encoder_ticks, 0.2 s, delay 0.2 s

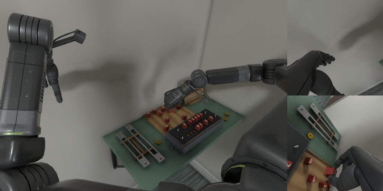R joints 71 55 -87 99 80 -37 -44, 515 -204 131, 40 -12 -91, 20 98 -5, 6, tips 15 31 124, 16 60 125, 6 44 64, -10 41 57, -22 41 52. L joints 75 39 -33 91 51 -104 27, 556 287 414, 0 0 -100, -100 0 0, 96, tips 15 12 123, 21 -106 124, 4 -106 125, -13 -107 122, -28 -104 102. Torso joints 351. Base. Camera 18 349 704, 66 -51 -56, -61 -79 0
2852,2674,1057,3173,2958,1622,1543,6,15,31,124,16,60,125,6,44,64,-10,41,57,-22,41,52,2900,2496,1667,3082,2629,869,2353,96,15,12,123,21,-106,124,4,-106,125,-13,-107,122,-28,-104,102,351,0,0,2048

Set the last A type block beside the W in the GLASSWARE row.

2657,2699,1252,3392,2501,1350,2186,0,16,45,119,18,45,120,6,44,63,-10,43,56,-21,42,51,2901,2496,1667,3082,2629,869,2352,96,15,12,123,21,-106,124,4,-106,125,-13,-107,122,-28,-104,102,350,0,0,2048
